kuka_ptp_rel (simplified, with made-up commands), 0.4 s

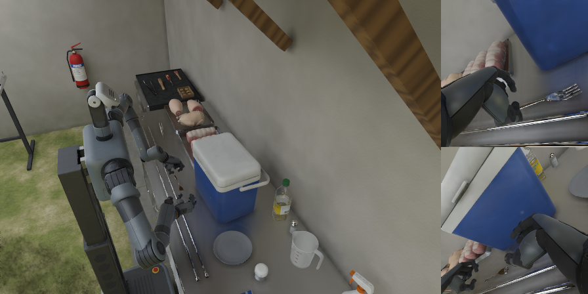R joints 9 61 -65 129 135 30 2, 374 -20 142, 23 95 -22, 92 -28 -27, 35, tips 17 21 123, 26 73 124, 6 73 125, -15 73 121. L joints 39 82 -102 129 -8 -60 122, 388 260 84, -1 -1 -100, -96 -29 1, 11, tips 18 -27 108, 26 -65 109, 6 -44 75, -13 -40 67. Torso joints 887. Camera 101 -1167 1363, 30 74 -60, 93 -37 1

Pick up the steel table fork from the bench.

R: PTP_REL {A1 -0.25, A2 -0.25, A3 -0.06, A4 -0.18, A5 -0.46, A6 0.00, A7 0.05}
R: GRIP(35.5)
L: PTP_REL {A1 -2.76, A2 -12.75, A3 0.55, A4 -10.11, A5 1.47, A6 -6.06, A7 6.34}
L: GRIP(11.6)
SET_torso({t1 1.9})
